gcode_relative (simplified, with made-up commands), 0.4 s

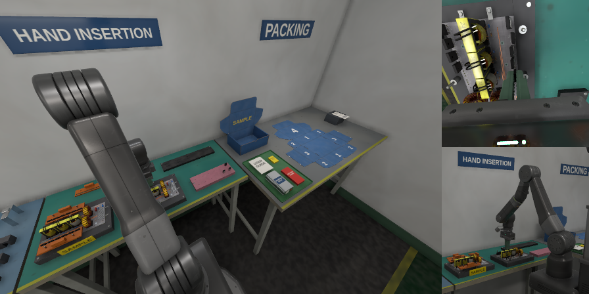R 524 -7 69, 0 0 -100, 100 -1 0, 4. Base. Camera -95 -45 701, 67 -41 -62, -52 -85 0

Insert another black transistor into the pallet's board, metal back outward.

G91 G1 X-0.5 Y0.3 Z-5.7 A0.0 B0.0 C0.0 S0.5
